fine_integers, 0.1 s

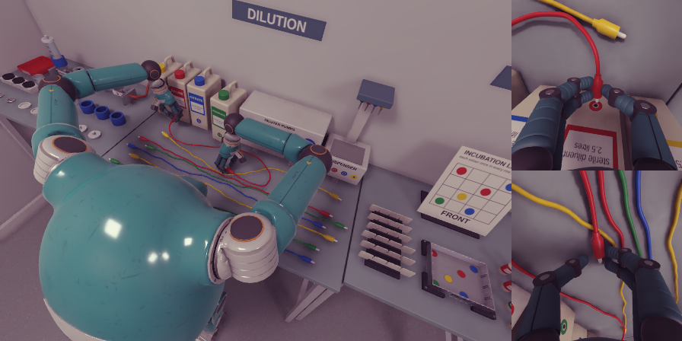R 432 25 18, 1 13 -99, -93 36 4, 23, tips 0 -20 146, 12 19 147, -12 19 147. L 545 354 59, 16 -12 -98, 0 99 -13, 8, tips 0 14 144, 12 -12 146, -12 -11 146. Base. Camera -150 -293 784, 61 20 -76, 41 -91 8
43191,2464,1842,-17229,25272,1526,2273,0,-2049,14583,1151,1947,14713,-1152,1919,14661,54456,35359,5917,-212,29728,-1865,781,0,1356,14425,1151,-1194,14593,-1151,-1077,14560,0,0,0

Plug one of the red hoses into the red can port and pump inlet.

42656,1654,1742,-18012,24837,1640,2323,0,-2122,14617,1152,1963,14735,-1152,1914,14642,54459,35351,5942,-207,29729,-1858,0,0,-1537,12726,1152,1157,13441,-1152,1265,13366,25,0,-3
